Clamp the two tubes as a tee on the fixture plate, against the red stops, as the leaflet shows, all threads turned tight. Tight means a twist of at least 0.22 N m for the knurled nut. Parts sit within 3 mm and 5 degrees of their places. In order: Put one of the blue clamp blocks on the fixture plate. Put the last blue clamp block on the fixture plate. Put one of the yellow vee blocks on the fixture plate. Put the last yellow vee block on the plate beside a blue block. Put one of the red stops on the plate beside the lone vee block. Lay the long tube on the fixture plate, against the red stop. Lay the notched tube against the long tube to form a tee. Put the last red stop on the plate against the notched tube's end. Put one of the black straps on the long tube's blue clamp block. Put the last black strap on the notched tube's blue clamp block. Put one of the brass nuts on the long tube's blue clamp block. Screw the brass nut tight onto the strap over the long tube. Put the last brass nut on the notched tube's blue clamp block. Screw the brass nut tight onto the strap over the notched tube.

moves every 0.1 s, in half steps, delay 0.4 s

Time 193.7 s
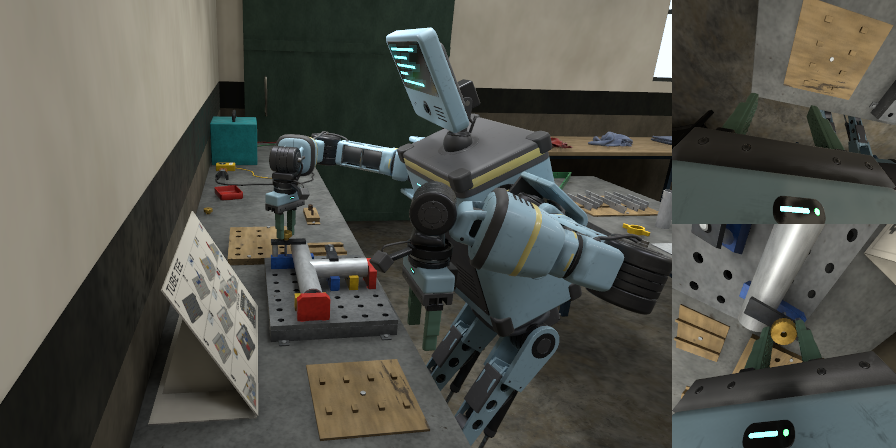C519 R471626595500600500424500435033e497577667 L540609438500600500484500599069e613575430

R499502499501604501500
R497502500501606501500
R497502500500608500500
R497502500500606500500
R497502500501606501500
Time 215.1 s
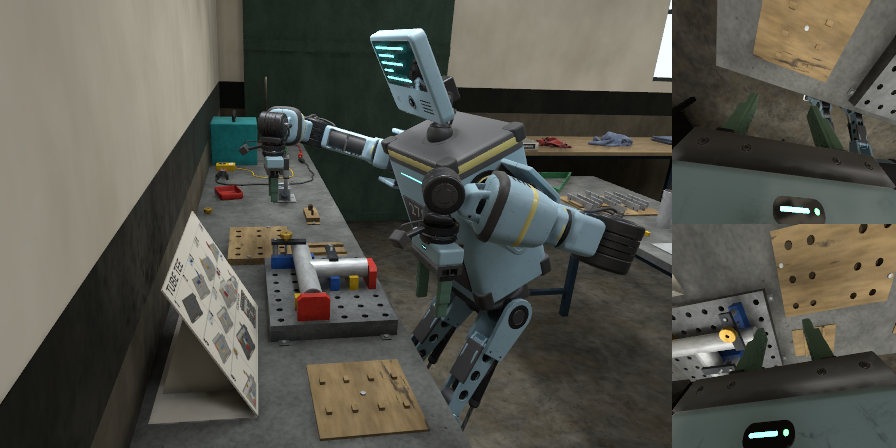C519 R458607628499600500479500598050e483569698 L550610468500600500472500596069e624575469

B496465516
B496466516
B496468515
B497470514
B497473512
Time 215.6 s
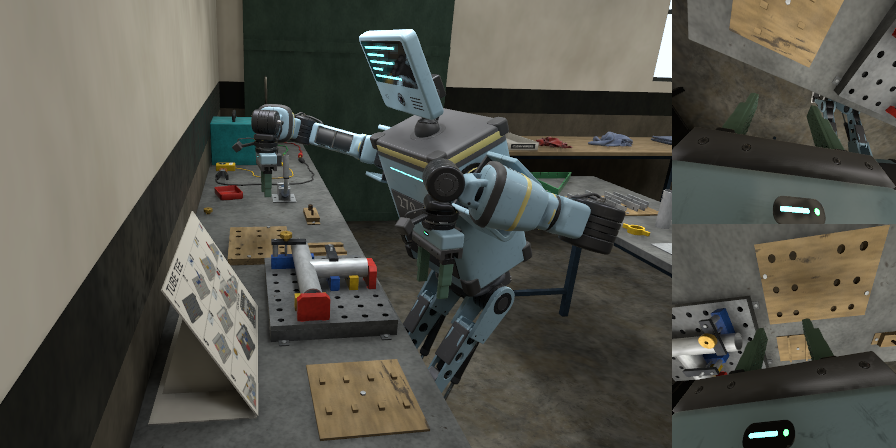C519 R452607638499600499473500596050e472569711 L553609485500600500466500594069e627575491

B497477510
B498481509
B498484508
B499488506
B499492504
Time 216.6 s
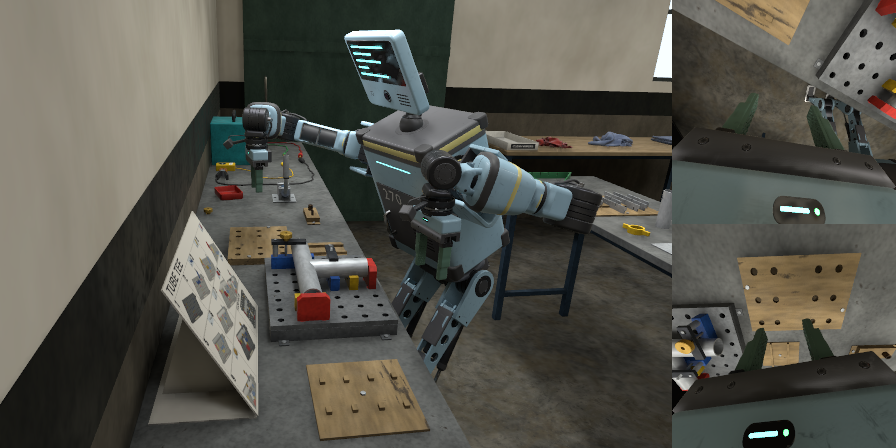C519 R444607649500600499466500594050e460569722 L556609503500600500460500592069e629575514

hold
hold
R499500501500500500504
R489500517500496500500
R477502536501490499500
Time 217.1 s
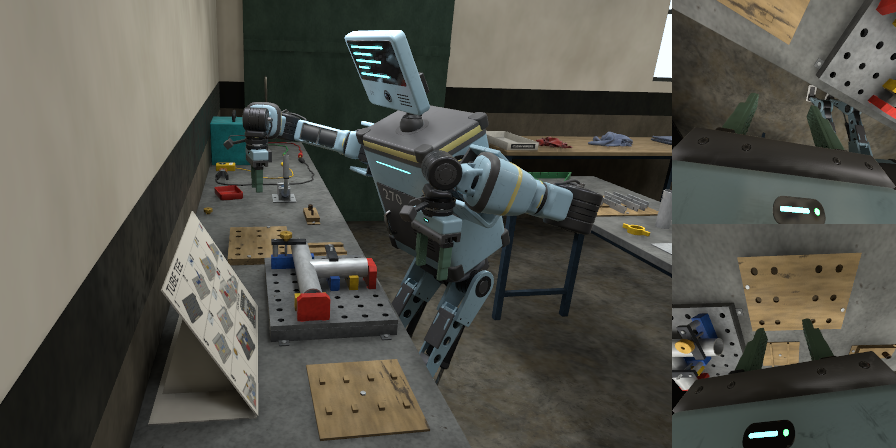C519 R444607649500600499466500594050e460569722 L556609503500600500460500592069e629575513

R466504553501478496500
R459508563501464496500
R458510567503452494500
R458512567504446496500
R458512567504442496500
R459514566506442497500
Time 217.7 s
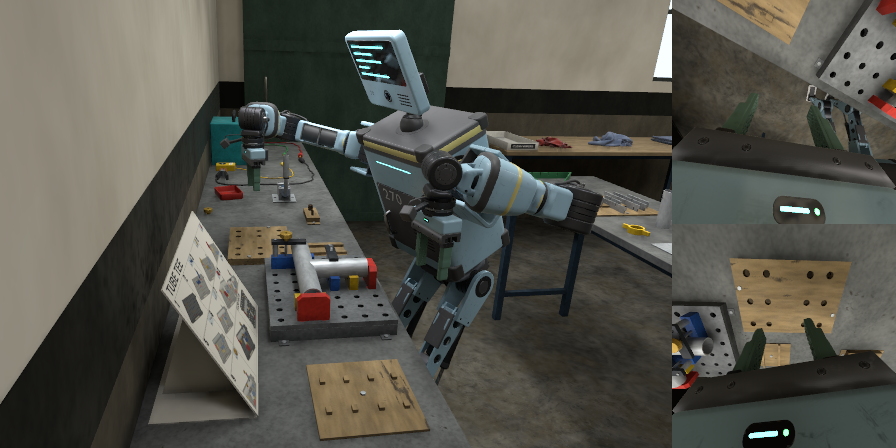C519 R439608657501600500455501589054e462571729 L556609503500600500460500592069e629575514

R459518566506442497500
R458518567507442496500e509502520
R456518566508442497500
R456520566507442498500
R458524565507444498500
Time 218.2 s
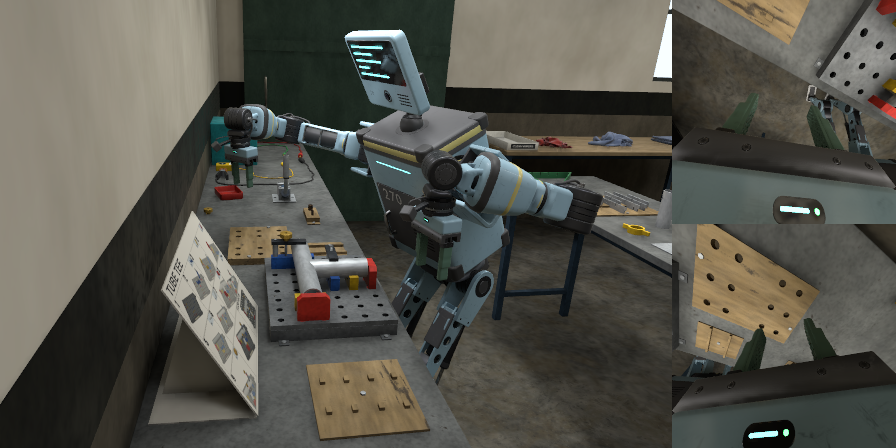C519 R428611676504600506417500556054e464575737 L556609503500600500460500592069e630575514

R456522566506444500500
R456524566507442501500
R456524566507442501500
R456526563507442501500
R456526563506442503500
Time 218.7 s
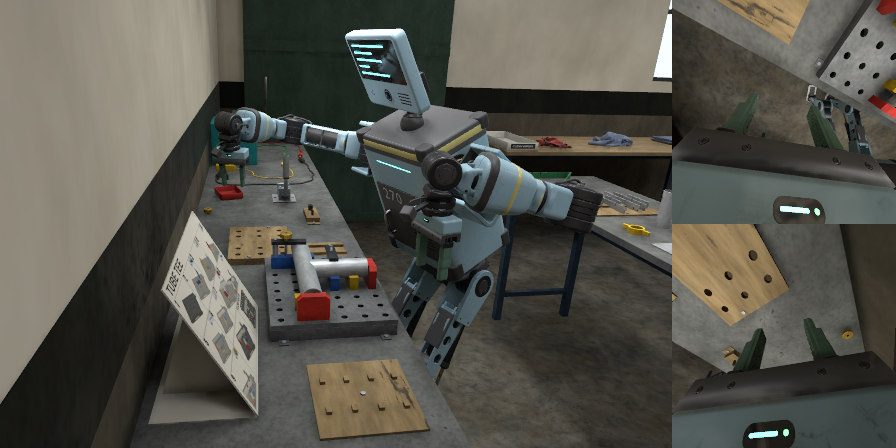C519 R416617694501599514400500507054e467576742 L556609503500600500460500592069e630575514

R455528562507442504500
R456528560507442504500
R457530559504442504500
R457530559504444504500
R457534559504444507500
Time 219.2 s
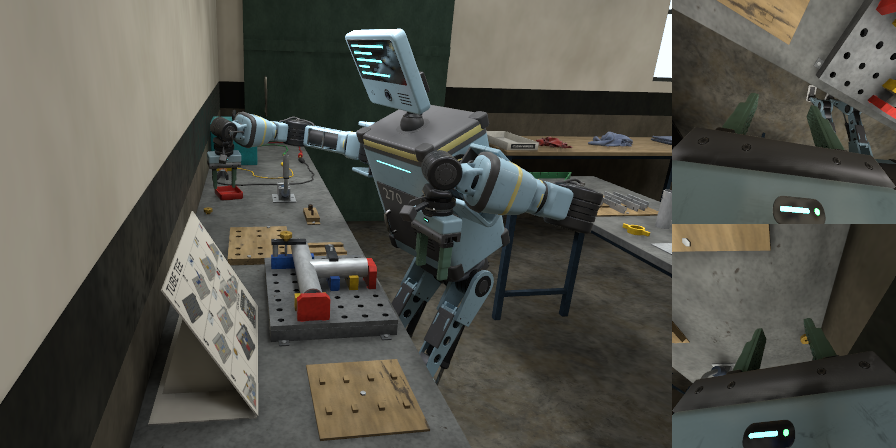C519 R405624712491598518411500455054e471579748 L556609503500600500460500592069e630575514

R456536558504442507500
R459538557503444506500
R460540553503446506500
R464544549502458507500
R471546542502472504500
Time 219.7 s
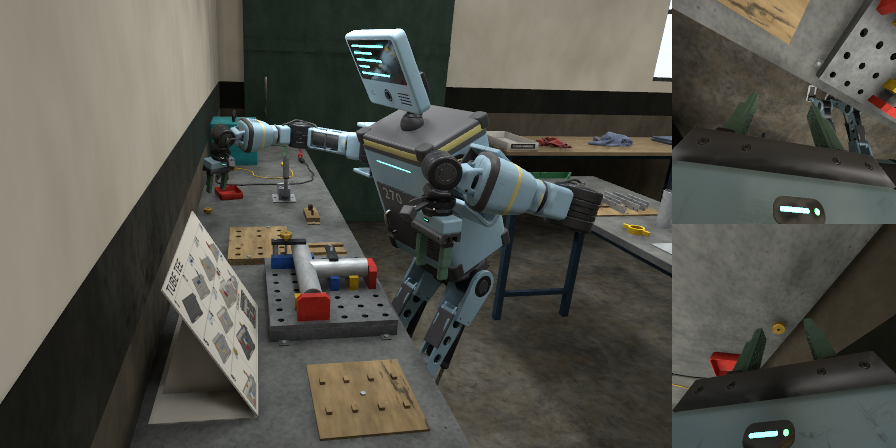C519 R394631726479597515441500419054e474581753 L556609503500600500460500592069e630575514

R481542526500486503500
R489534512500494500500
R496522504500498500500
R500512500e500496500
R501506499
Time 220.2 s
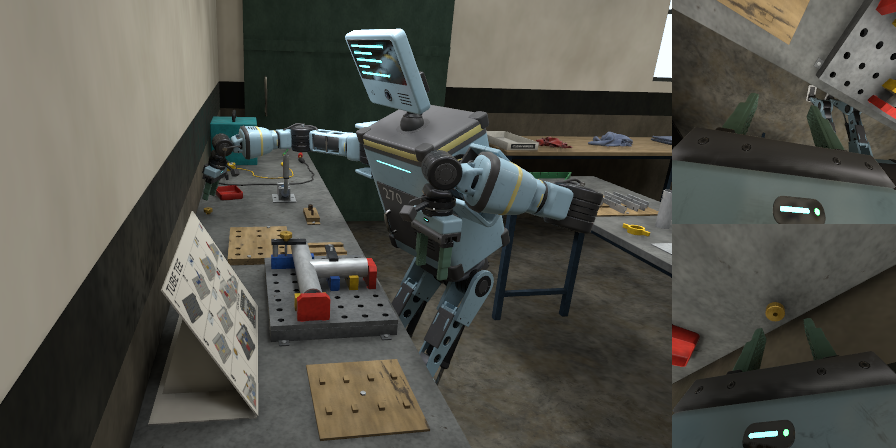C519 R385643740470595506479500402054e475585755 L556609503500600500460500592069e630575514

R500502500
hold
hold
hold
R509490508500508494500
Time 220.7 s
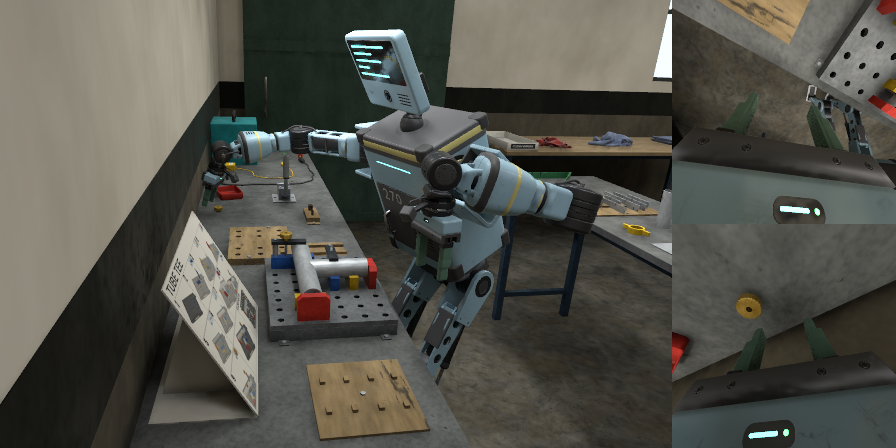C519 R383648742470595505482500402054e475586754 L556609503500600500460500592069e630575514

R519484518498516487500
R527488529495524479500
R535498536492530473500
R536506537491530475500
R532514533491528478500
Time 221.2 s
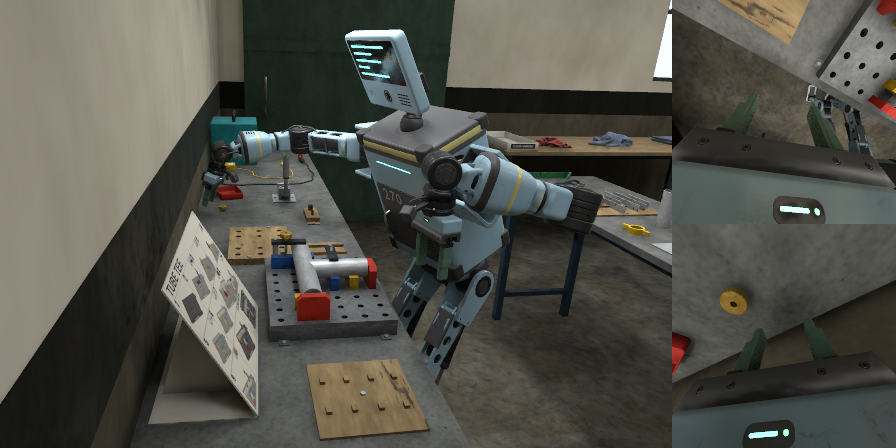C519 R384648742471596506480500402054e474585754 L556609503500600500460500592069e630575514

R525518524493522482500
R516518515494516486500
R509514508497508492500
R504510504
R501506501500502500500
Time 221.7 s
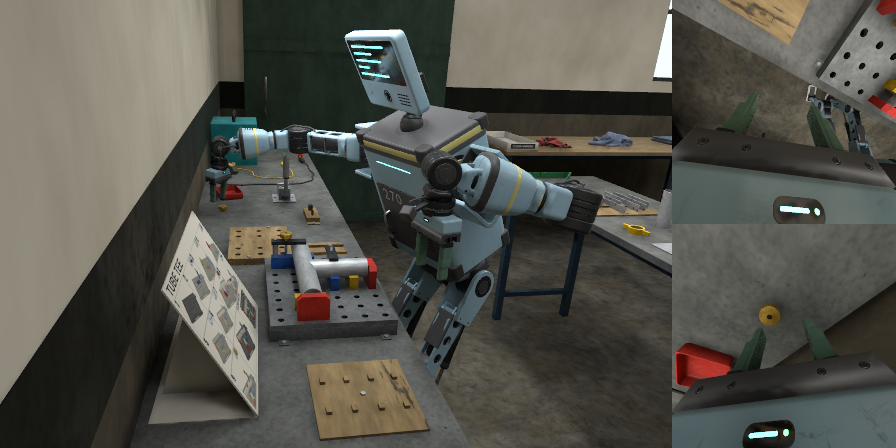C519 R393648752495600502454500411054e472586751 L556609503500600500460500592069e630575514

hold
R500502500500500500500
hold
R500500500
hold
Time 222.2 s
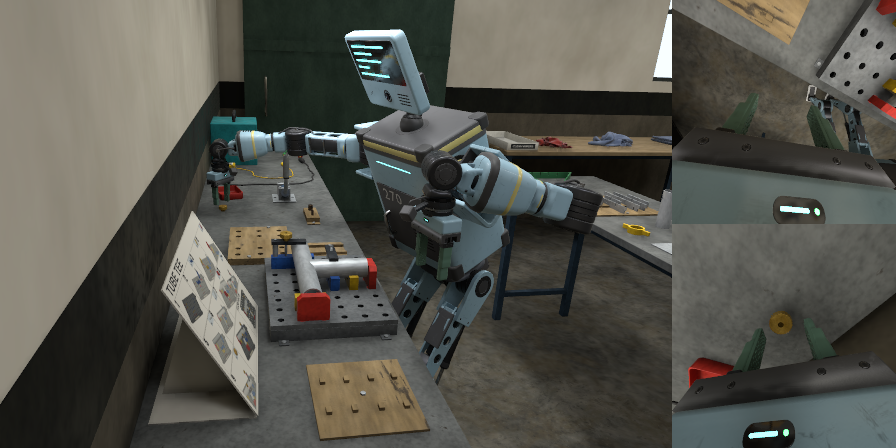C519 R395651753500600500449500414054e471587750 L556609503500600500460500592069e630575514

R500502500
R504514504
R507528507
R506532506
R501528501
R499516499
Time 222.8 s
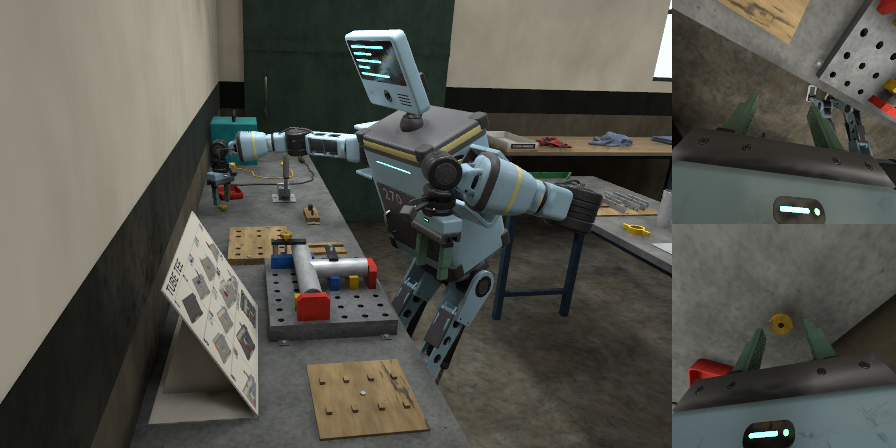C519 R395652753500600500449500414054e471587750 L556609503500600500460500592069e630575514

hold
R500500500
hold
R500500500500500500460
R500500500500500500460
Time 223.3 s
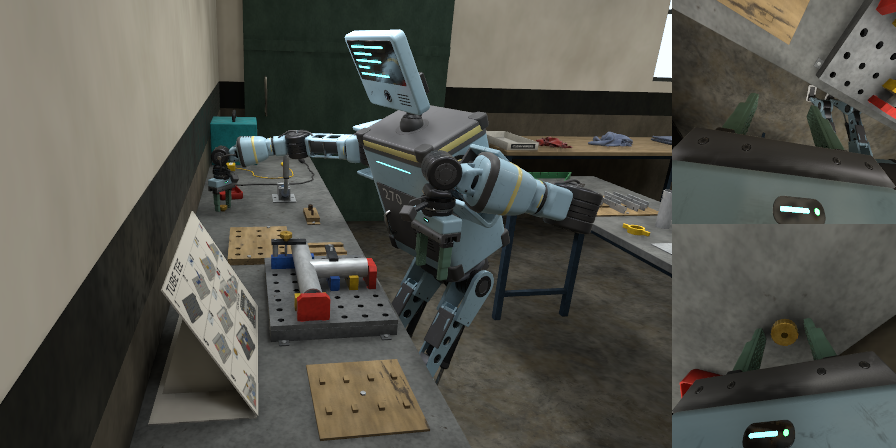C519 R396658754500600500449500414054e471589750 L556609503500600500460500592069e630575514

R500500500500500500460
R501500501500500500467
R500496500
R503482497
R505466489
R521458467500496500500
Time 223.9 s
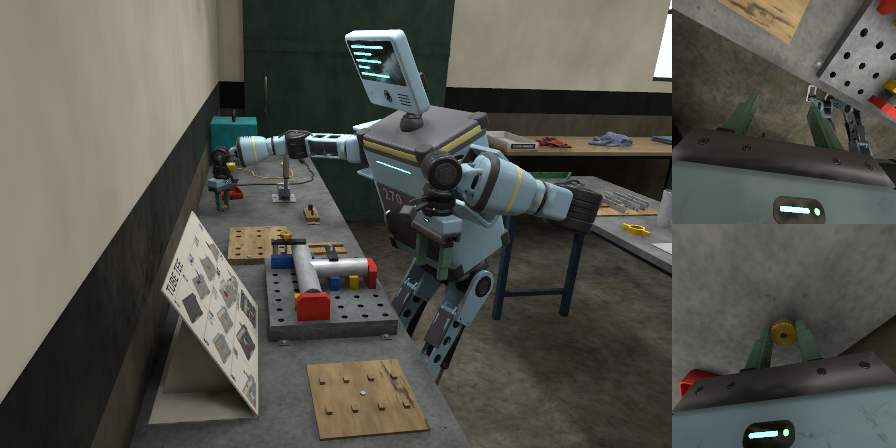C519 R396658754500600500449500414032e472589750 L556609503500600500460500592069e630575514

R537456441499492499500
R549458423499486499500
R553462413499482499500
R556466407499476499500
R557468408499472499500
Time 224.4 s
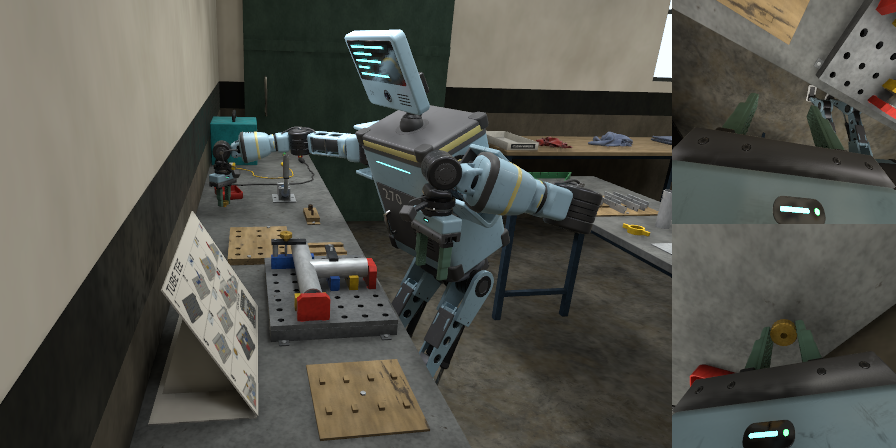C519 R400650747500600500452500412032e476586756 L556609503500600500460500592069e630575514

R557472408499472499500
R557472405499472499500e501492501
R557472405500472500500e494490494
R557474405500470500500e488490489
R559476407499470499500
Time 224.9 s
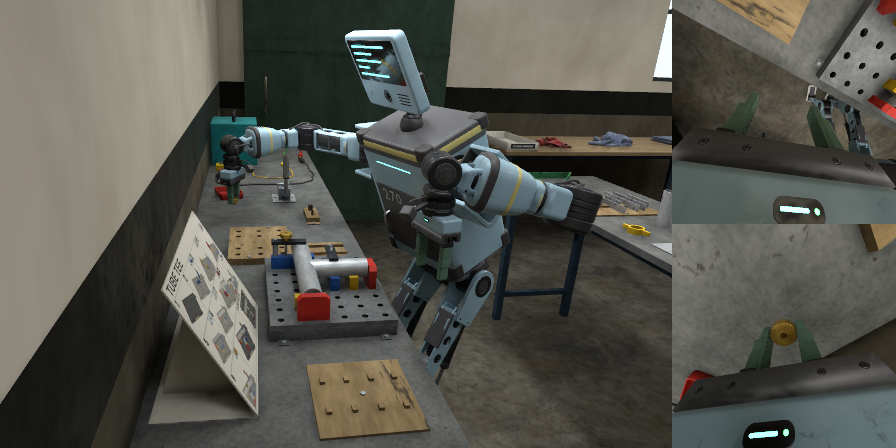C519 R413642726500600500470500405032e481584761 L556609503500600500460500592069e630575514

R559476407499472499500
R556476407499472499500
R556478407500472497500
R556478407499472499500
R559478407500470500500e465482450
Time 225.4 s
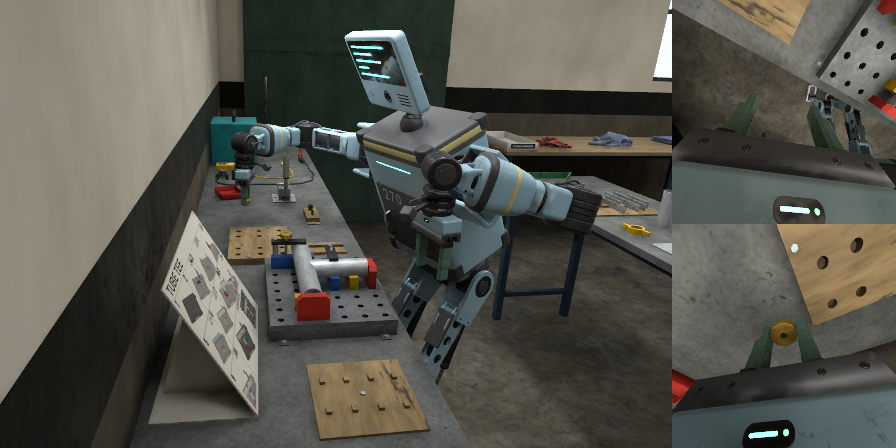C519 R430634698499600500498500400032e478582758 L556609503500600500460500592069e629575513

R557478408500472500500
R556478407500472500500
R559480407499472499500
R559480407499472499500
R557480405500472500500e467484413
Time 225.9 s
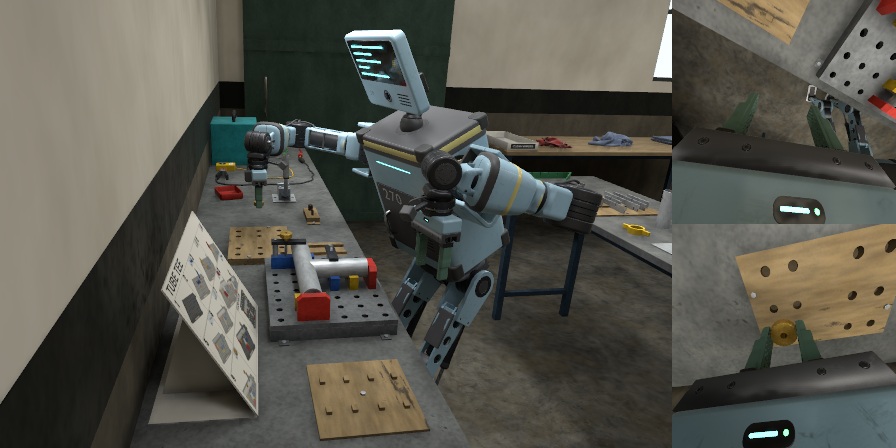C519 R443629675499600500523500403032e470580748 L556609503500600500460500592069e629575514

R557480405500470500500e473478407
R557480408500472500500e478482407
R557480405499472499500e484484404
R559486407499472499500e491484397
R557480405499472501500
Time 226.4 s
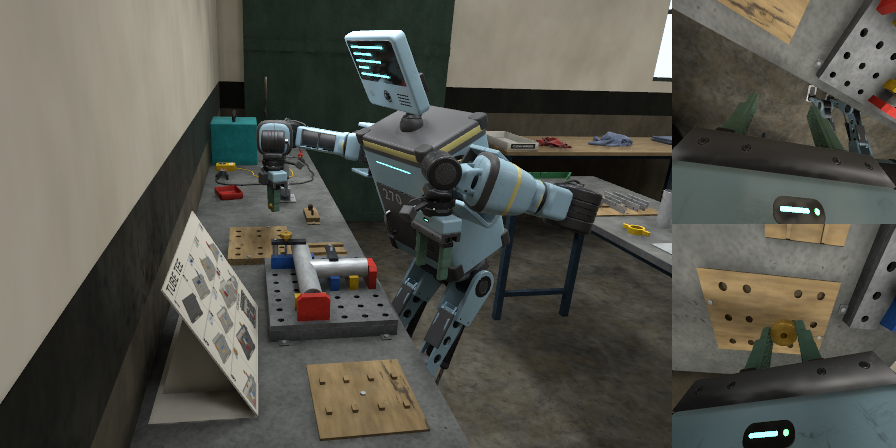C519 R460623647500600500550500413032e459575723 L556610503500600500460500592069e629575513

R559484407500472500500
R556486407499472499500
R557486405499470499500
R559488407499472501500
R559488407499472501500e535486397
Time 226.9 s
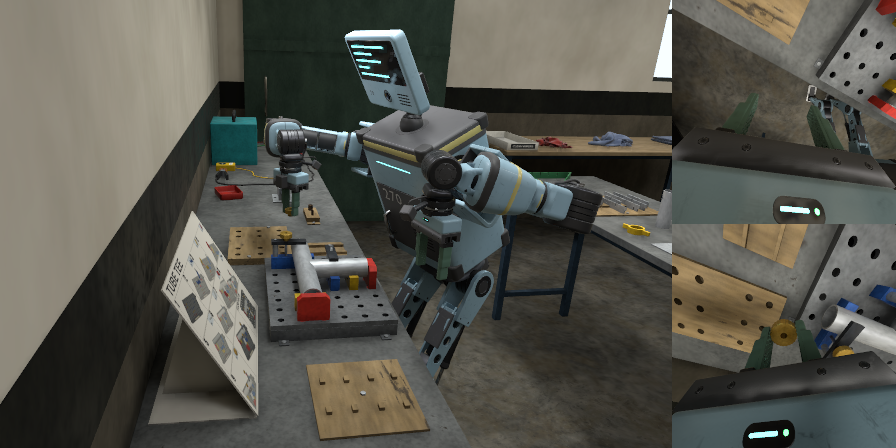C519 R475618622500600500571500429032e457571695 L556609503500600500460500592069e629575514

R557488405500472500500e540488403
R556492407500478500500e547490404
R555496411497484500500
R551500421497488500500
R541504434
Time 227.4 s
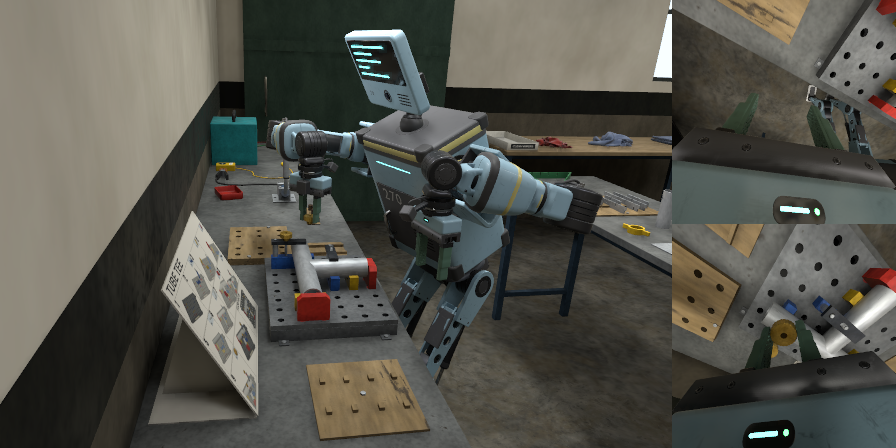C519 R490615596500600500587500450032e465568667 L556609503500600500460500592069e629575514

R525514457500498500500
R514522477
R505520491
R501512499
R499506501
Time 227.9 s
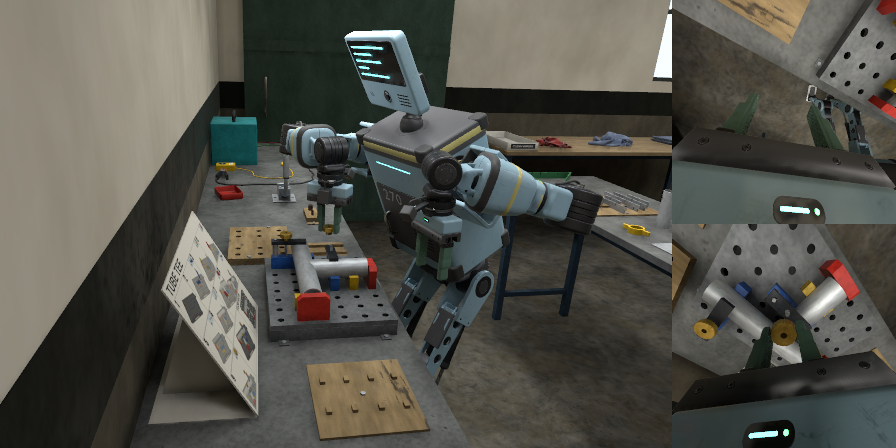C519 R502615577500600500591500459032e475568650 L556609503500600500460500592069e629575513

hold
hold
hold
R501502501
R502504504
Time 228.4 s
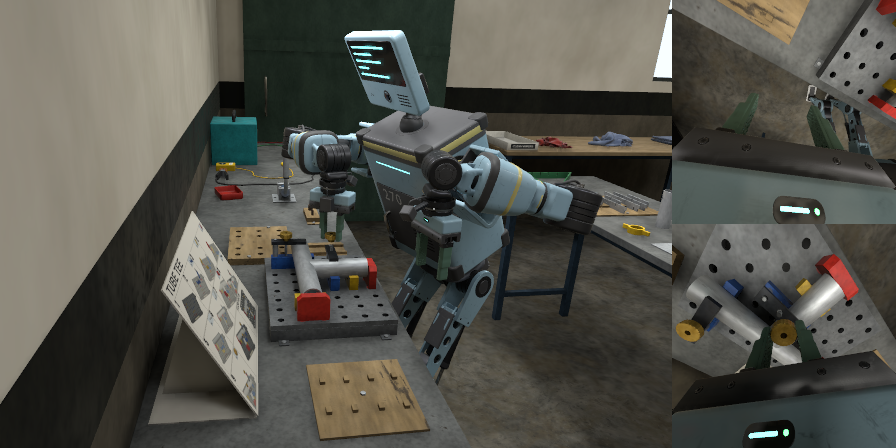C519 R503619575500600500591500459032e477570647 L556609503500600500460500592069e629575513

R500506508
R500508508499500501500
R500508508
R499506507500502500500
R500506506
R502508507
R502510507
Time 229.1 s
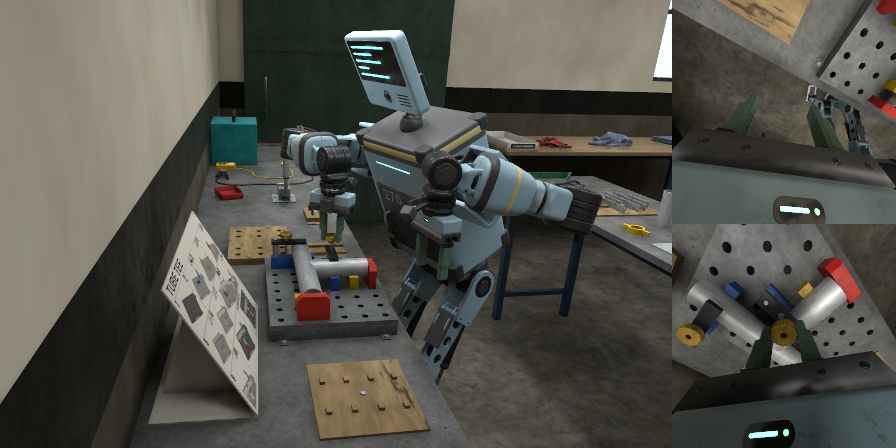C519 R503621577500600500591500459032e476571649 L556609503500600500460500592069e629575513

R500510503
R500510500
R500510500
R500512500
R500512500
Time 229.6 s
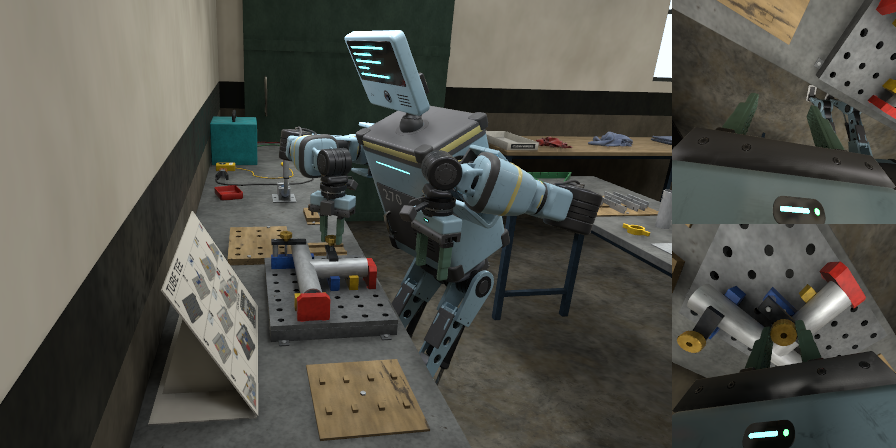C519 R503623579500600499591500458032e474572650 L556609503500600500460500592069e629575513

R500508500
R500500500
hold
hold
hold
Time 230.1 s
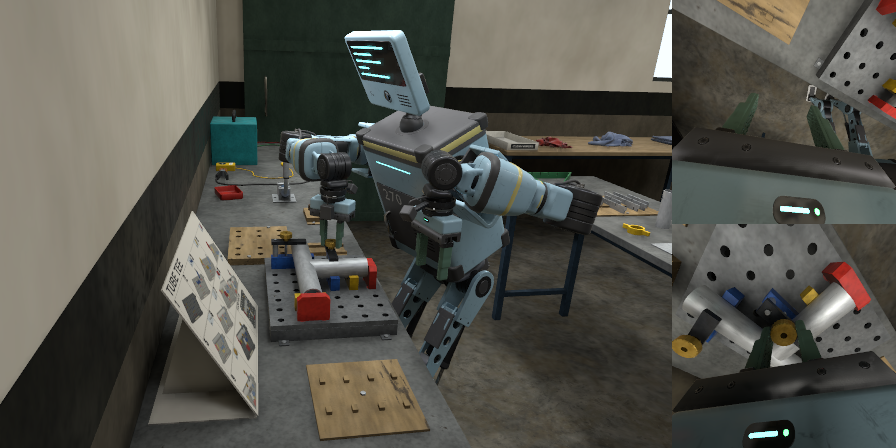C519 R503625579500600500591500458032e474573650 L556609503500600500460500592069e629575514

hold
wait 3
R500500500500544500504
R500500500500588500500
R500500500500606500500
R500500500500606500500
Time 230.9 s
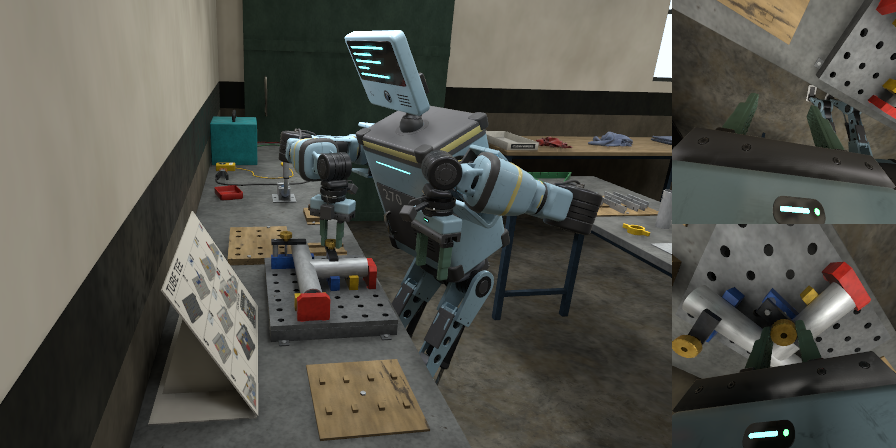C519 R503625579500600500591500458032e474573650 L556609503500600500460500592069e629575513

R500500500497608500500
R500500500497606500500
R500500500497606500500
R500500500497606500500e500486503
R499500499497606500500
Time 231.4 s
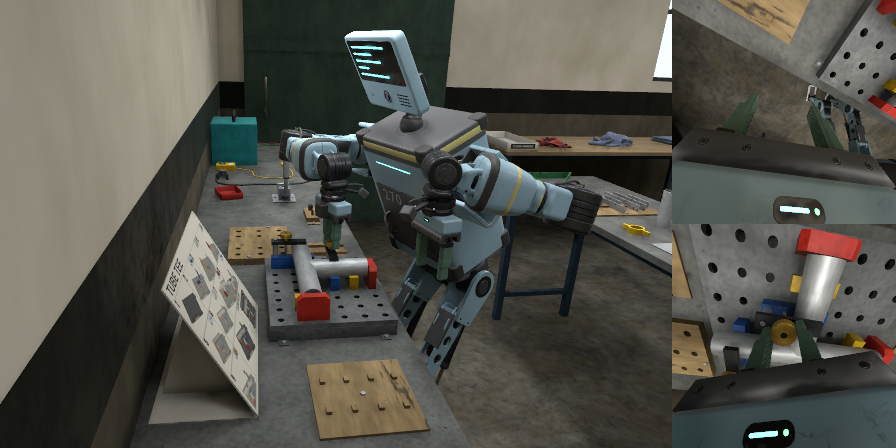C519 R503625579500600500532500405032e475572650 L556609503500600500460500592069e629575513

R499500499497608500500
R499500499497608500500
R499500499499608501500
R499500499499606501500
R499500499499608501500e504480501
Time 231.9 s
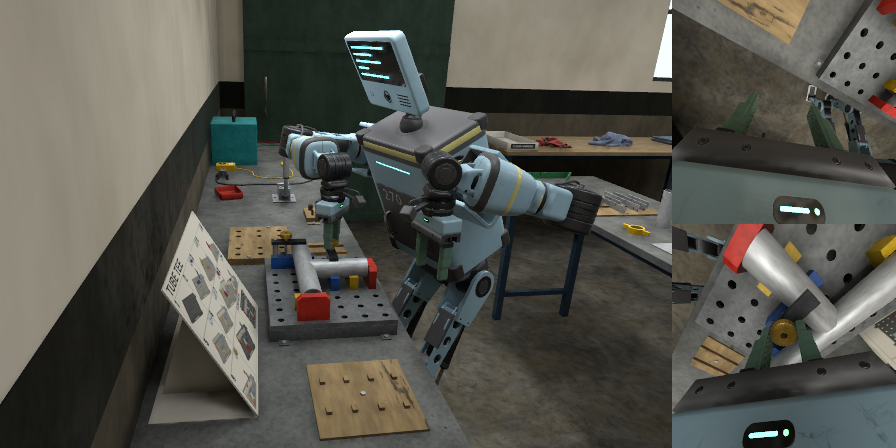C519 R503625579500600500439500421032e475569650 L556609503500600500460500592069e629575513

R499500499499608501500
R499500499499606501500
R499500499499608501500
R497500500499606501500
R497500500499606501500
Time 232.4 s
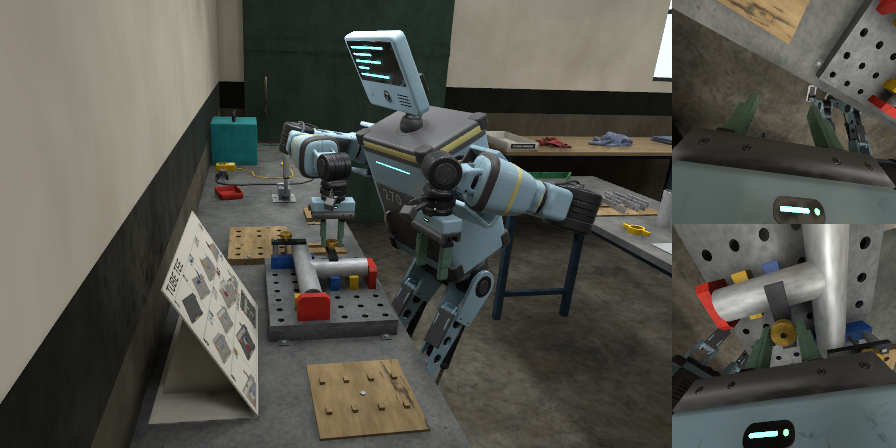C519 R503626579500600500400500499032e475567650 L556609503500600500460500592069e629575514

R497500500499608501500
R497500500499606501500e510476496
R497500500500608500500
R497500500500608500500
R497500500499608501500
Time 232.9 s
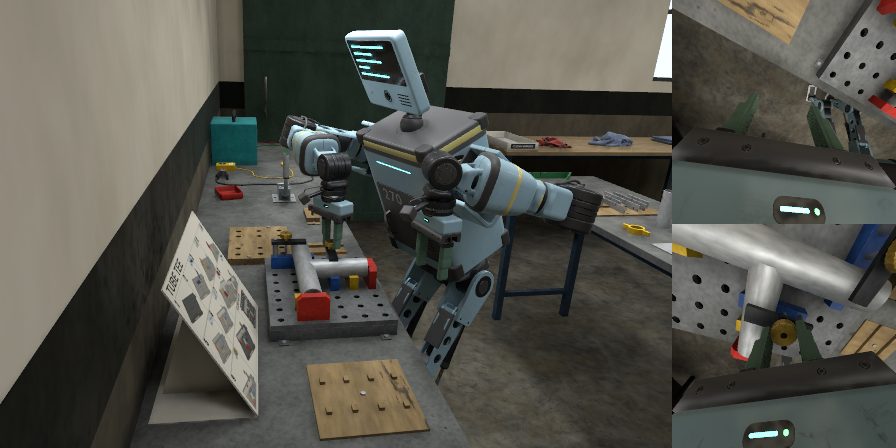C519 R503626579500600499452501588032e476562651 L556609503500600500460500592069e630575514

R497502500499608501500
R497502500499600501500
R497500500499564501500
hold
R497500500499504501500
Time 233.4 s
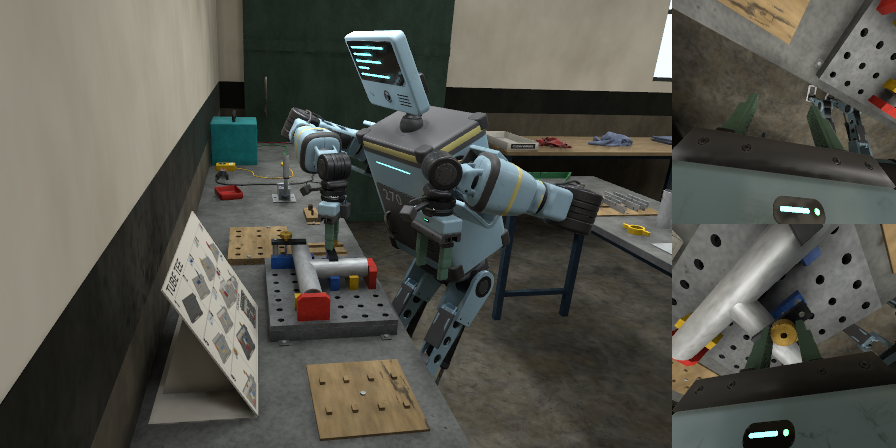C519 R503626579500600499547501588032e479557650 L556609503500600500460500592069e629575513

hold
hold
hold
hold
R497502500500452500512
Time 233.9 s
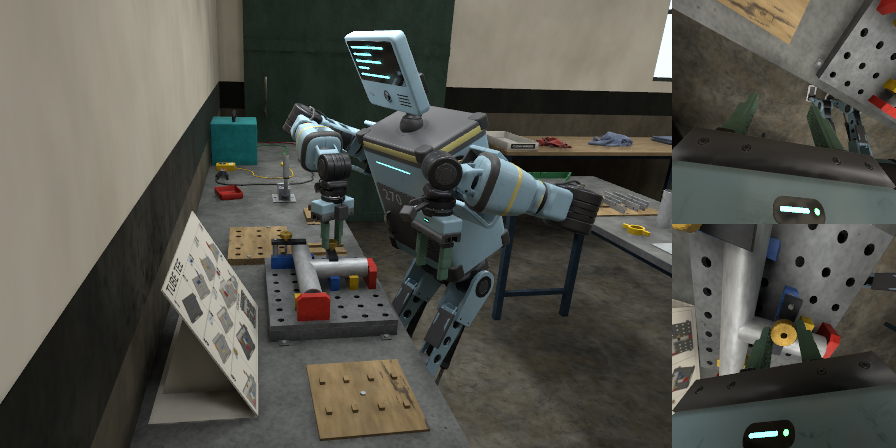C519 R503626579500600500577500564032e480555650 L556609503500600500460500592069e629575513

R497500500500406500500
R499500501499388501500
R501500501499388501500
R500500500501388501500
R500500500501388501500
R500500500500390500500e496512499
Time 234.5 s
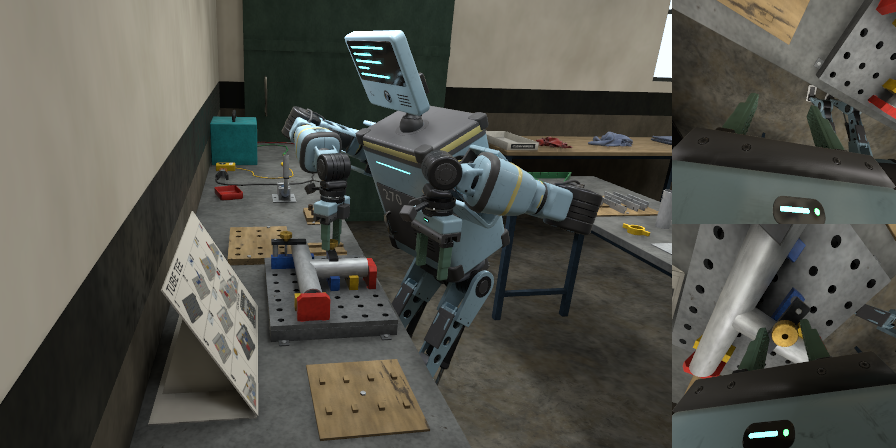C519 R503626579500600499534501594044e478558650 L556609503500600500460500592069e629575513

R500500500500390500500
R500500500500388500500
R501498499500388500500
R500500500500388500500
R500500500503388500500
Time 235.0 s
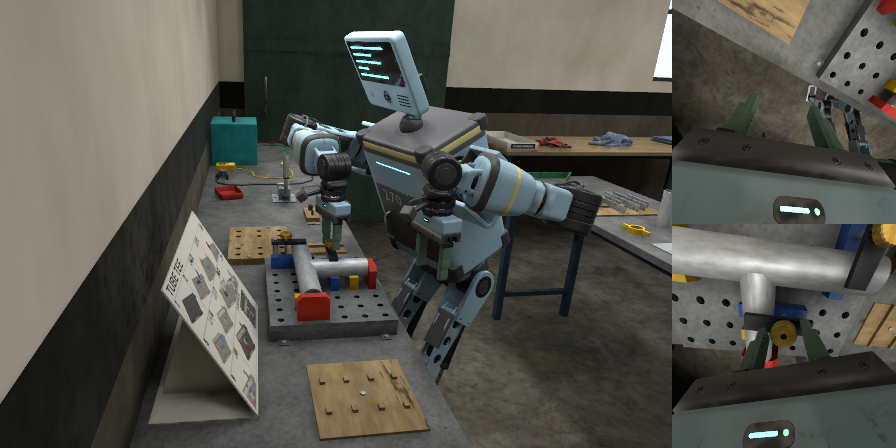C519 R503626579499600499445500583044e477562650 L556610503500600500460500592069e629575513

R500500500501388501500
R503500500500388500500
R500500500500390500500e497506503
R500500500500390500500
R500500500500390500500
